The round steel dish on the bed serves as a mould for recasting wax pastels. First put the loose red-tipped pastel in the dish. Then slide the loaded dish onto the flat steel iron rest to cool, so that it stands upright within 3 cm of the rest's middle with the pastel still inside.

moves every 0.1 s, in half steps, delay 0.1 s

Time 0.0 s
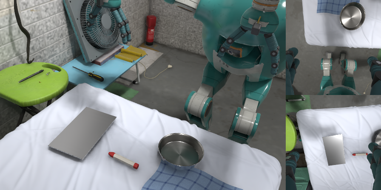C537 R477601469500600500587500451126t500425646i512574647m488574647e474563540 L579594422500600500412500548126t500575645i512426647m488426647e647551393

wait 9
R500502498500498500500t500501500i500499500m500499500
R505510485500490500500t500509500i500491500m500491500
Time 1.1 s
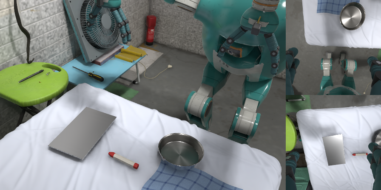C537 R477601468500600500588500452126t500425646i512573647m488573647e474563540 L579594422500600500412500548126t500575645i512426647m488426647e647551393

R509520467500480500500t500512500i500488500m500488500
R512530451500472500500t500511499i500489499m500489499
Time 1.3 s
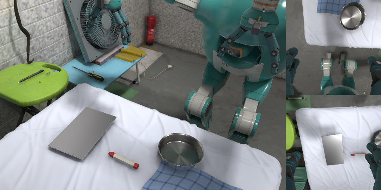C537 R478603465500600500591500458115t500433646i512565647m488565647e474562537 L579594422500600500412500548126t500575645i512426647m488426647e647551393

R515536444500466500500t500508499i500490499m500490499
R516540440500462500500t500506500i500489500m500489500
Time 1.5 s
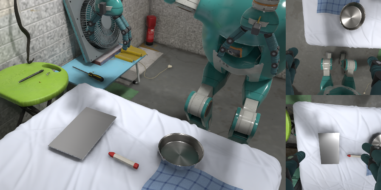C537 R480607459500600500595500469102t500439645i512559647m488559647e473562532 L579594422500600500412500548126t500575645i512426647m488426647e647551393

R516540440500462500500t500506500i500488500m500488500
R516542442498462500500t500506500i500488499m500488499
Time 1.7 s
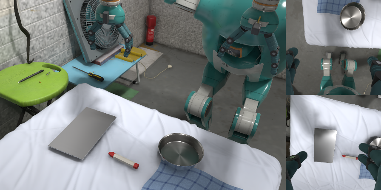C537 R481611453500600501599500483092t500443646i512552647m488552647e473561526 L579594422500600500412500548126t500575645i512426647m488426647e647551393

R516542442498462500500t500507500i500488494m500488494
R516542442498462500500t500508500i500487489m500487489
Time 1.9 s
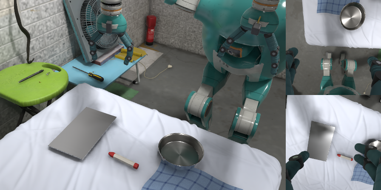C537 R483616446500600500600500497080t500447646i512543645m488543645e473561520 L579594422500600500412500548126t500575645i512426647m488426647e647551393

R516544442500462500500t500509499i500494493m500494493
R515546444500464500500t500509495i500496493m500496493
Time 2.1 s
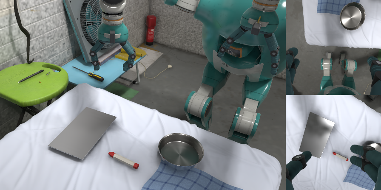C537 R484620440500600501599500512067t500452645i512536638m488536638e473562513 L579594422500600500412500548126t500575645i512426647m488426647e647551393

R515546446498464500500t500509492
R515546446498462500500t500506493
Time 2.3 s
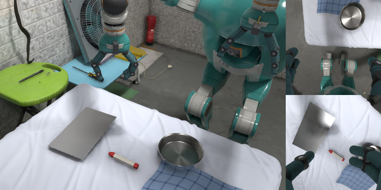C537 R486625434500600501597500525059t500458641i512535635m488535635e474564507 L579594422500600500412500548126t500575645i512426647m488426647e647551393

R515548446498462500500t500505493
R515550448500462500500t500504495
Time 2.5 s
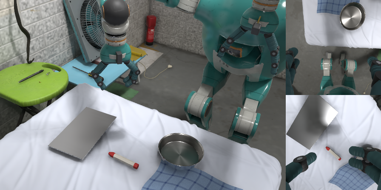C537 R487630428500600500592500539055t500462637i512534634m488534634e475566501 L579594422500600500412500548126t500575645i512426647m488426647e647551393

R512552449500464500500t500503501i500497499m500497499
R512552449498464500500t500499502i500500499m500500499
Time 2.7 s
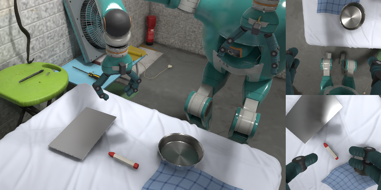C537 R489636423500600501586499551052t500464635i512534634m488534634e476569495 L579594422500600500412500548126t500575645i512426647m488426647e647551393

R514554452498462500500t500500499i500499500m500499500
R514556454498462500500t500501496i500501500m500501500
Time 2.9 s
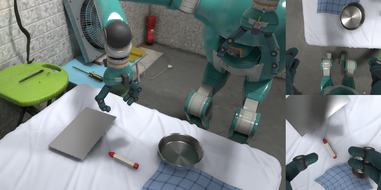C537 R490642417500600501578499563052t500464636i512533633m488533633e478572489 L579594422500600500412500548126t500575645i512426647m488426647e647551393

R511558455498462500500t500501497i500501501m500501501
R511560459498462500500
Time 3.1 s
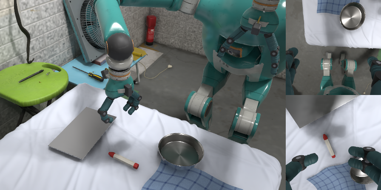C537 R491648412501600501568499573052t500465633i512534633m488534633e480575484 L579594422500600500412500548126t500575645i512426647m488426647e647551393

R510558463498464502500
R509550471500470502500
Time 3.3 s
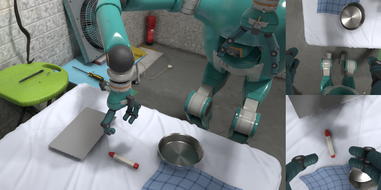C537 R492654408500600500558500582052t500465633i512534634m488534634e482579480 L579594422500600500412500548126t500575645i512426647m488426647e647551393

R507540479500478500500
R504522488498488500500
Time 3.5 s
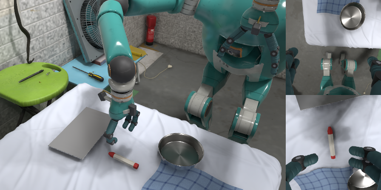C537 R493659406500600501550499587053t500465633i512535634m488535634e483582477 L579594422500600500412500548126t500575645i512426647m488426647e647551393

hold
hold
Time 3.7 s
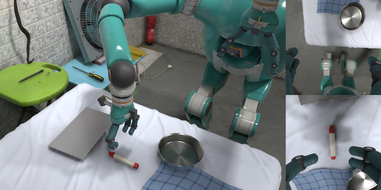C537 R493660405500600500548500588053t500465633i512535634m488535634e484583477 L579594422500600500412500548126t500575645i512426647m488426647e647551393

hold
R500518498t500503497i500496497m500496497
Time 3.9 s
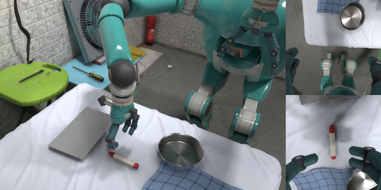C537 R493660405500600500548500587053t500465633i512535634m488535634e483583477 L579594422500600500412500548126t500575645i512426647m488426647e647551393

R505538497t500507497i500494498m500494498
R509560495t500505498i500496499m500496499
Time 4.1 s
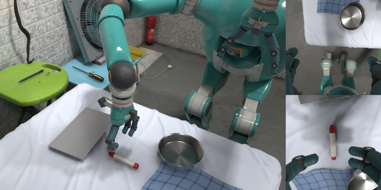C537 R493662405500600500549500587049t500467631i512532633m488532633e484583477 L580594423500600500412500548126t500575645i512426647m488426647e647551393

R509570493t500500499i500499498m500499498
R507572495t500505499i500498498m500498498e515534482
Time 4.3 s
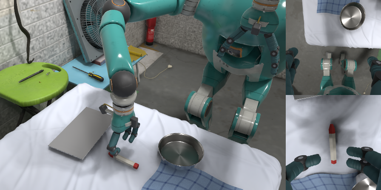C537 R494671404500600500549500587043t500470630i512530632m488530632e485589474 L579594422500600500412500548126t500575645i512426647m488426647e647551393

R505564497t500501500i500497499m500497499e512530488
R502548500500500500500t500505500i500495500m500495500e510524491
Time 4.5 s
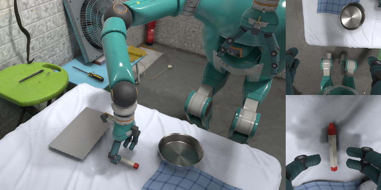C537 R495678404500600500548500587039t500472630i512528631m488528631e487592473 L579594422500600500412500548126t500575645i512426647m488426647e647551393

R500536500t500502499i500498499m500498499
R500524500t500509496i500493497m500493497
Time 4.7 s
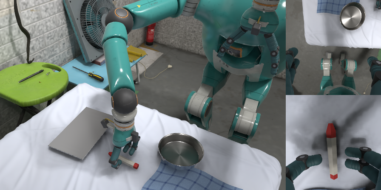C537 R495681404500600500549500587036t500473630i512526631m488526631e487593472 L579594422500600500412500548126t500575645i512426647m488426647e647551393

R502518502t500501500i500498500m500498500
R500510500t500501500i500497500m500497500
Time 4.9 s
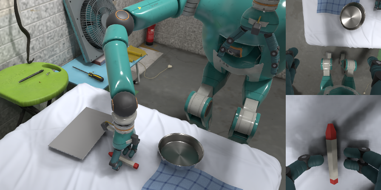C537 R495683404500600500548500587028t500478627i512523628m488523629e488595472 L580594423500600500412500548126t500575645i512426647m488426647e647551393

Rt500504499i500495499m500495499
R500508500t500505498i500494499m500494499
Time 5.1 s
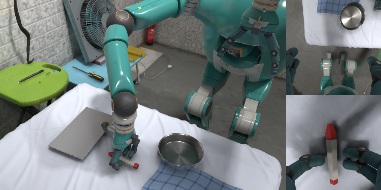C537 R495683404500600500548500587026t500478627i512522628m488522629e488595472 L580594423500600500412500548126t500575645i512426647m488426647e647551393

Rt500504499i500496500m500496500
Rt500500501m500498501
